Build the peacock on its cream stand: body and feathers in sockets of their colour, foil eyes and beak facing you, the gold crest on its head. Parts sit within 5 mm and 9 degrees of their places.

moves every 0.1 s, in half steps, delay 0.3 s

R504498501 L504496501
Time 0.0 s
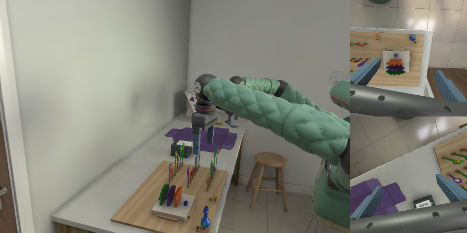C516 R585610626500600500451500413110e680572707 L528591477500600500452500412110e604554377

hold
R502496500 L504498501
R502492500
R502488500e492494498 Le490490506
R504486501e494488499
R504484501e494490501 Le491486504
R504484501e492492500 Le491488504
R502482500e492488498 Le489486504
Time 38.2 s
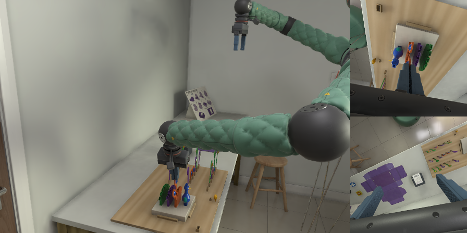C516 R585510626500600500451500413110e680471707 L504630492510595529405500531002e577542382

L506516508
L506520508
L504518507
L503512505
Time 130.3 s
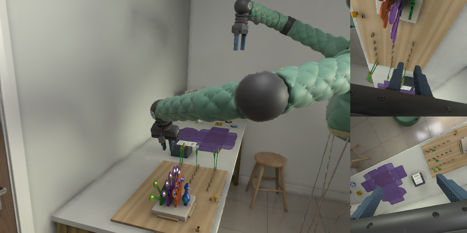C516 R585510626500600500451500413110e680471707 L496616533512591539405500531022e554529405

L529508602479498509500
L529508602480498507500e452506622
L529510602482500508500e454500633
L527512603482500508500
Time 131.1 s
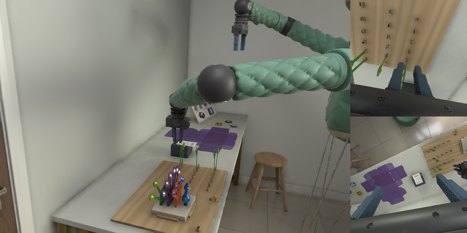C516 R585510626500600500451500413110e680471707 L507622576502599512405498530022e534528448

L516544547495500503500
L509546523498500501500
L501532506
L502522500
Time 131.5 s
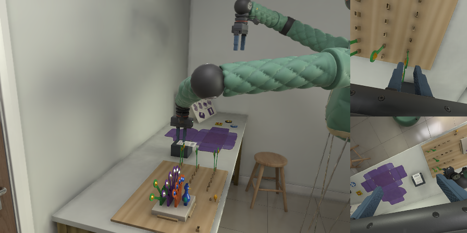C516 R585510626500600500452500413110e680471707 L511630593498600501405497531022e531530472

hold
hold
hold
hold
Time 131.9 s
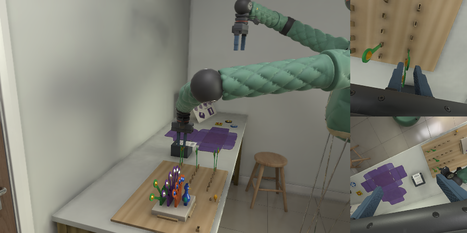C516 R585510626500600500451500413110e680471707 L512637595498600501405498531022e531535478

hold
L500498498
L501498496
hold
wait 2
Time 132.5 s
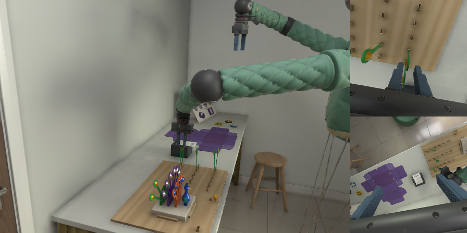C516 R585510626500600500451500413110e680471707 L511637595498600501405497530022e531535478

L502496499500500500478
hold
hold
L500498498
L500494498
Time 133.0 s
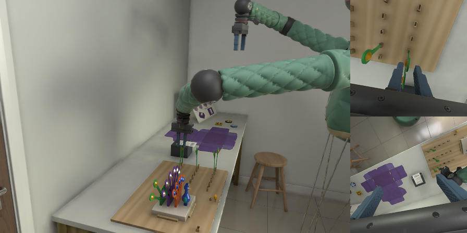C516 R585510626500600500451500413110e680471707 L511637595498600501405497530018e531535477

L500480498
L503462497
L502450492
L498448481e498476491
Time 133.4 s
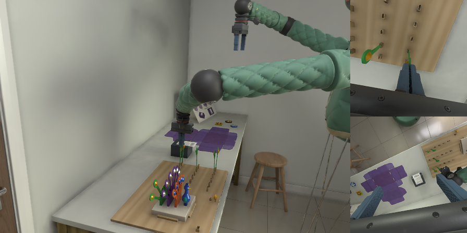C516 R585510626500600500451500413110e680471707 L511636595498600501405498530002e531535477

L490446454
L485448426
L479454407505500497500
L477462398512500495500e516494401
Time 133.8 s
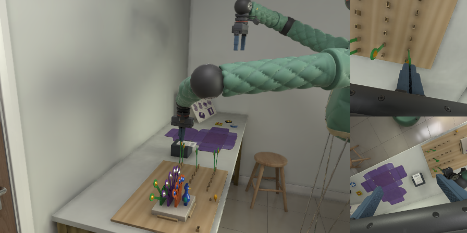C516 R585510626500600500451500413110e680471707 L511627592497600501405497530002e531531474

L476468395516500494500e521494394
L474470393516500494500
L477476398516500492500
L477476398516500492500
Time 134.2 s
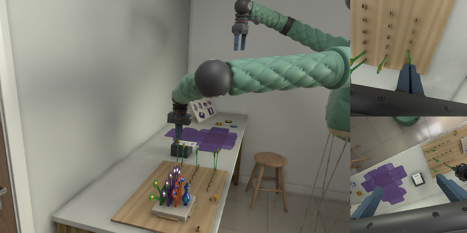C516 R585510626500600500451500413110e680471707 L506618573500600506405498530002e533526455

L479478398516500492500e538504408
L478478394516500494500e542500409
L480478394516502494500e542496418
L484480395514502493500
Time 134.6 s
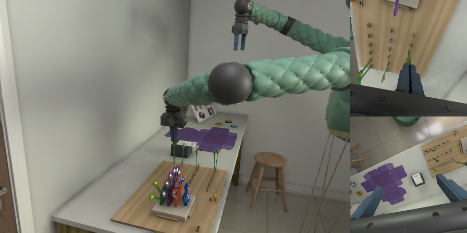C516 R585510626500600500451500413110e680471707 L501614552505598518405499530002e540525430

L484478393509500496500
L484480393
L483484391
L480488394e533490456
